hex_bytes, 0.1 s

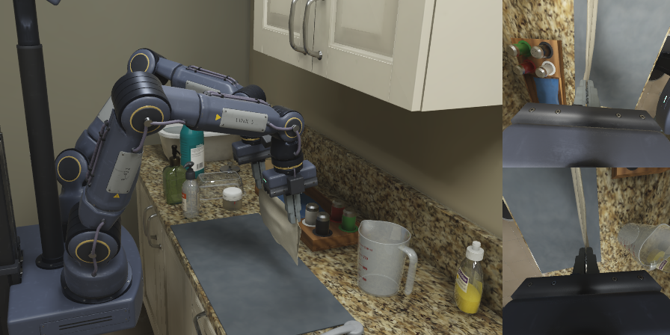R 108 525 1105, 15 99 5, 94 -16 31, 2. L 36 526 1307, 16 99 6, -93 17 -31, 2. Base. Camera 717, 1 35 94, 100 -2 0

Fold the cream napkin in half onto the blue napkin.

9238707CB77F7FC7F3FFF6E07947CA8917F9802F52800800800
